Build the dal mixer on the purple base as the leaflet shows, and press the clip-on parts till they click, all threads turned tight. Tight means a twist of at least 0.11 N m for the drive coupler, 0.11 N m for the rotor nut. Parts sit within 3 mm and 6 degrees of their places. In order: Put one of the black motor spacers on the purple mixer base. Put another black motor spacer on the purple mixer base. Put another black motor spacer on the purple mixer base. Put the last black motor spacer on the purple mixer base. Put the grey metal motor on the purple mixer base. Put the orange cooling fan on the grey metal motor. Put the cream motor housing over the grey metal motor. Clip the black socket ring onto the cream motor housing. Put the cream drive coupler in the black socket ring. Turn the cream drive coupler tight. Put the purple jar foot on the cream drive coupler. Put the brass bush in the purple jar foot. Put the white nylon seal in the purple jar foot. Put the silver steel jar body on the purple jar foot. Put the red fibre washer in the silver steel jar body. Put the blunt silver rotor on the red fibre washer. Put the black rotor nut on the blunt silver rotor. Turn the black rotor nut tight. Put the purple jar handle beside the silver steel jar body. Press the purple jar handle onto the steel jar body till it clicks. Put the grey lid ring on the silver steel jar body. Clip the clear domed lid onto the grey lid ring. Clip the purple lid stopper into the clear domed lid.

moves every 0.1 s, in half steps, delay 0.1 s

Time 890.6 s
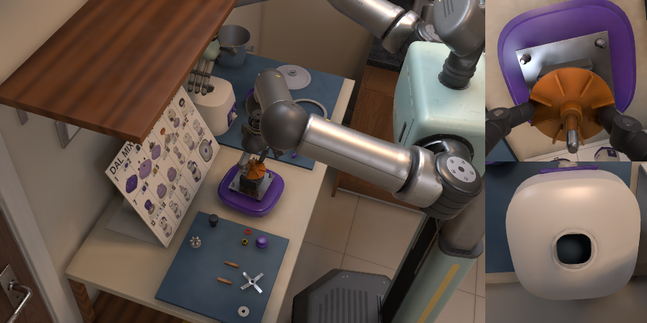C548 R485778595500600500469500405126t500402629i523597632m500596632r477597632e558685589 L521791511499600500434500425053t500537644i523422645m500466645r477422645e531687444

hold
hold
hold
hold
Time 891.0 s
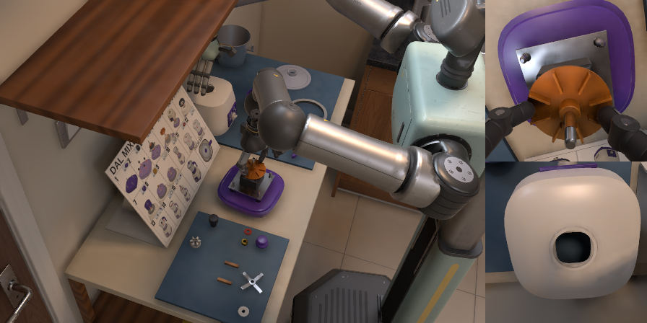C548 R485778595500600500469500405126t500402629i523597632m500596632r477597632e558685589 L521791511500600500434500425053t500536645i523422645m500466646r477422645e531687444

L502498497
hold
hold
hold
hold
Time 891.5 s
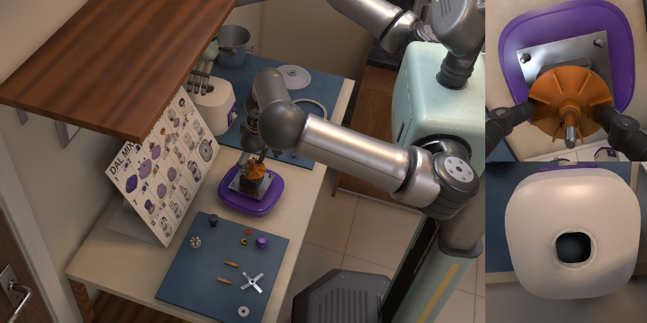C548 R485778595500600500469500405126t500402629i523597632m500596632r477597632e558685589 L521790511500600500434500425053t500536645i523422645m500466646r477422645e531686444

L503500495t500497500i500493496m500506500r500493497
L503502495t500504500i500483490m500497500r500483491
Lt500508500i500482489m500492500r500486492
L503502495t500509500i500487491m500491500r500488492
Lt500509500i500489492m500492500
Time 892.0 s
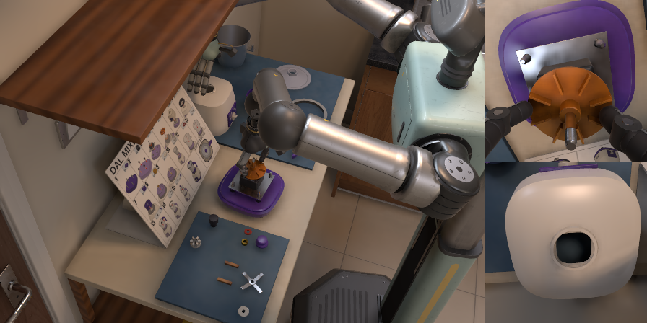C548 R485778595500600500469500405126t500402629i523597632m500596632r477597632e558685589 L521791511500600500434500425059t500539645i523406636m500462646r477407638e531687444

Lt500508500m500497500r500494495
Lt500507500
R502498494 L501500498500500500500r500496497
R493500485 Lt500499500
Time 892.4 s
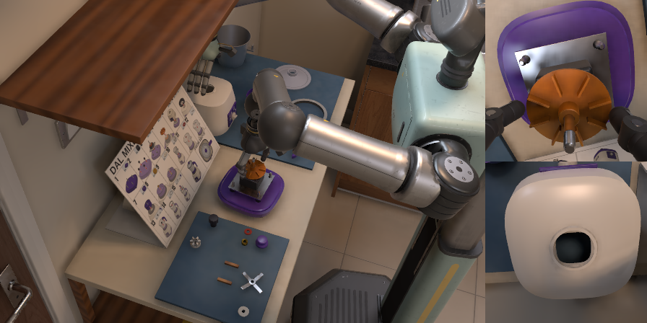C548 R484778594500600500469500405126t500402629i523597632m500596632r477597632e558685589 L521791510500600500434500425073t500548645i523398629m500457646r477404635e531687444

R486502478 L504498498
R491500481 Lt500497500r500496496
L502494497r500496496
L501484498
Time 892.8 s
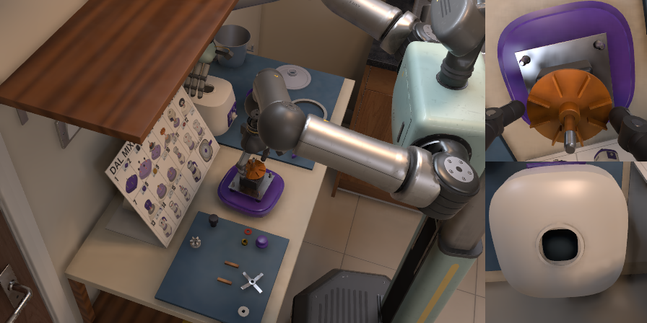C548 R482778591500600500469500405126t500402629i523597632m500596632r477597632e556686586 L521791510500600500434500425071t500546645i523398629m500457646r477402633e531687444

L501468498
L502442497
L493424485500496500500
L468438452500480500500
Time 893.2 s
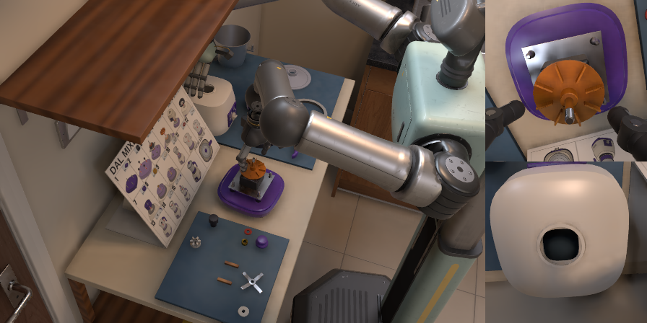C548 R482778592500600500469500405126t500402629i523597632m500596632r477597632e556686586 L520779509500600500435500424071t500545645i523398629m500457646r477402633e532680441

L441464421500464500500
L424490400498456499500e493500427
L424514397498456499500e493512431
L431536404500458500500e490530441
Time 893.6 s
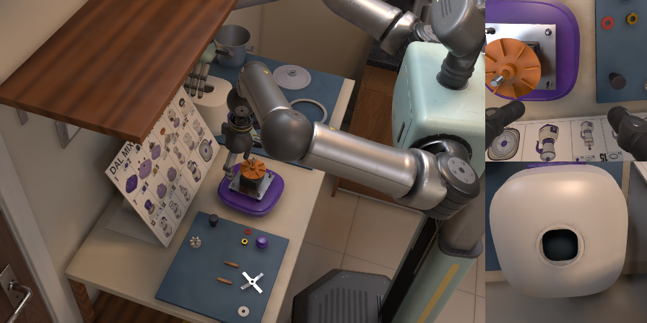C548 R482778591500600500469500405126t500402629i523597632m500596632r477597632e556686586 L508776493501600500457500410071t500545645i523398629m500457646r477402633e531679429

L432556410500458500500e490542449
L437570413500462500500
L440574418499464502500
R504498498 L444576423499466502500
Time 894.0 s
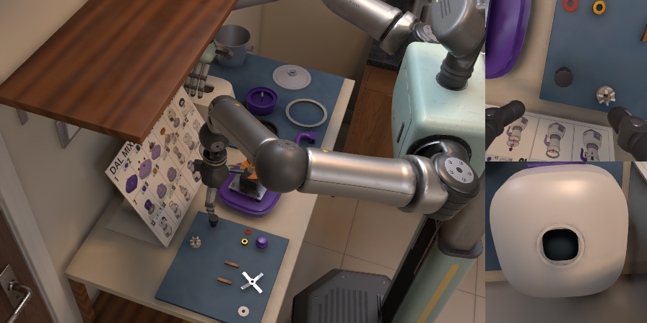C548 R482778592500600500469500405126t500402629i523597632m500596632r477597632e556686586 L491791472501600500489500401071t500545645i523398629m500457646r477402633e528689415

L449570430499470502500
L464552447499476502500
L479530468500486503500
L492512487502494501500
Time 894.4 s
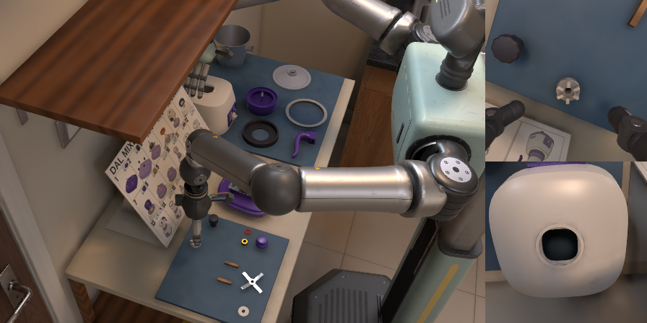C548 R482778592500600500469500405126t500402629i523597632m500596632r477597632e556686587 L483803460501600499506499400071t500545645i523398629m500457646r477402633e528698411

L501502496
hold
hold
hold
R504500498r500501498
